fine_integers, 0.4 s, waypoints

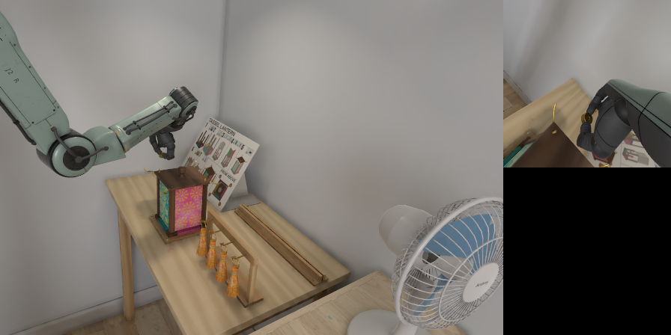R 478 367 223, 13 11 -99, -40 92 5, 9, tips 23 37 129, 24 75 130, 8 54 76, -14 52 68. Base. Camera 340 -715 660, 37 84 -39, 93 -36 10
47827,36748,22345,-6049,29331,1175,872,2253,3671,12877,2401,7468,12990,782,5439,7598,-1372,5183,6787,0,0,0

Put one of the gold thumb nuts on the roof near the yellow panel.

47420,32163,21429,-7618,29148,1261,0,2296,4029,12758,2460,7160,12847,781,5441,7588,-1368,5146,6831,-2,0,-1
